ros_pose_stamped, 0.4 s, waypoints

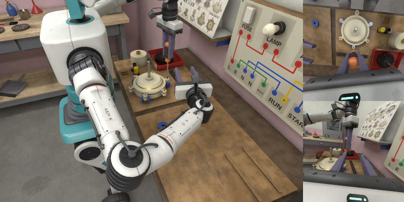R 426 -175 208, 28 96 -6, 96 -28 1, 56. L 425 -11 204, 0 0 -100, -21 98 0, 29. Base. Camera 68 -761 649, 25 70 -67, 94 -35 -2
right_pose: {position: {x: 0.4259, y: -0.1749, z: 0.2081}, orientation: {x: -0.580, y: -0.439, z: -0.551, w: 0.410}}
right_gripper: {position: 0.0555}
left_pose: {position: {x: 0.4250, y: -0.0109, z: 0.2040}, orientation: {x: 0.107, y: -0.994, z: 0.001, w: 0.002}}
left_gripper: {position: 0.0289}
base: {forward: 0.0000, left: 0.0000, turn_left: 0.000}

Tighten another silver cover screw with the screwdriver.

right_pose: {position: {x: 0.4266, y: -0.1747, z: 0.2083}, orientation: {x: -0.580, y: -0.439, z: -0.551, w: 0.410}}
left_pose: {position: {x: 0.4249, y: -0.0111, z: 0.2050}, orientation: {x: -0.228, y: -0.974, z: -0.001, w: 0.001}}
left_gripper: {position: 0.0000}
base: {forward: -0.0001, left: 0.0000, turn_left: 0.000}
